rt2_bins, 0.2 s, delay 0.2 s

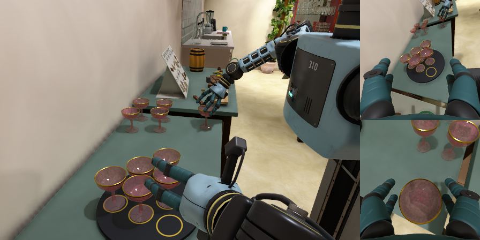R 326 -522 111, 60 19 -78, 31 -95 0, 96, tips 19 -56 131, 19 56 131, -19 56 131, -19 -57 131. L 377 244 275, 32 -86 -40, -91 -17 -38, 112, tips 19 66 131, 19 -66 131, -19 -66 131, -19 66 131. Base. Camera 377 568 544, 6 -90 -42, -100 -7 2

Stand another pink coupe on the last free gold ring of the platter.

0 128 128 128 128 128 128 64 128 126 128 128 127 128 128 130 128 128 129 128 128 128 128 128 128 128 0 128 128 128 128 128 128 128 128 128 128 128 128 128 128 128
